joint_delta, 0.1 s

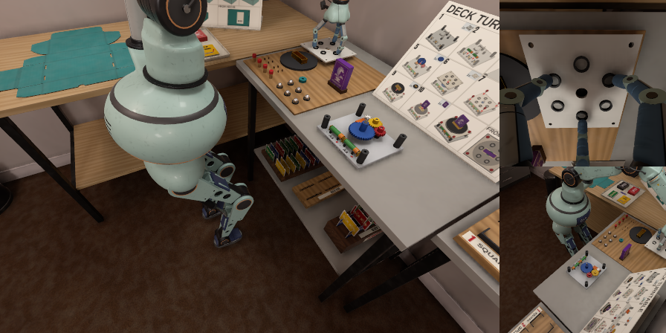R joints -12 50 68 -2 53 44, 598 132 847, 1 0 -100, 86 -51 1, 101, tips 0 -59 147, 51 29 147, -51 29 146. Torso joints 263. Base. Camera -155 -623 1278, 30 57 -77, 89 -45 2

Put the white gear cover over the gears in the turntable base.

R500502501500497500485t500522498i470483495m530483496 B500500500
